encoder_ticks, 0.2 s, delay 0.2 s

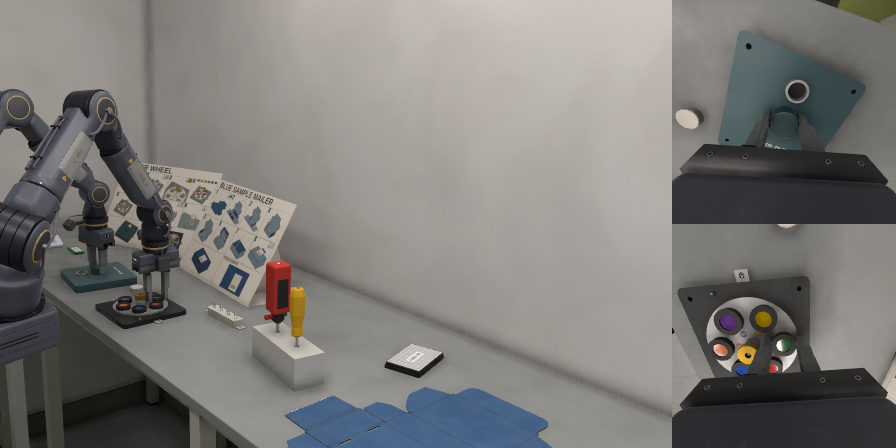R joints -30 56 -32 98 11 35 105, 482 -135 35, 0 0 -100, 97 -26 0, 34. L joints -12 54 -13 87 -15 42 11, 529 159 37, 0 0 -100, 9 100 0, 39. Torso joints 587. Base. Camera -678 -1422 651, 82 52 -24, 55 -84 4
1710,2683,1683,3163,2176,2441,3241,34,1909,2666,1903,3041,1881,2521,2169,39,587,0,0,2048

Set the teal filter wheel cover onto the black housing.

1721,2704,1690,3158,2181,2426,3239,24,1910,2666,1904,3037,1882,2526,2168,29,586,0,0,2048
